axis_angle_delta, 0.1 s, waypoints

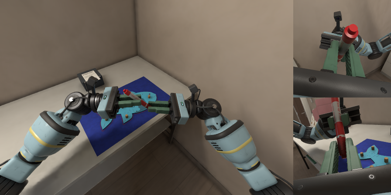R 482 -17 176, 1 100 7, 100 -1 1, 14. L 482 31 210, -1 -99 11, -100 1 -1, 14. Base. Head 0 46. Camera 202 0 512, 70 0 -72, 0 -100 0

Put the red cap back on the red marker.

right position: -0.1 0.4 0.4; rotation: 0.82 0.32 0.48 0.6; gripper: 0.0
left position: -0.1 -0.4 -0.4; rotation: 0.49 0.83 0.26 1.0; gripper: 0.0
base: 0.0 0.0 0.0
head: -0.7 -0.4
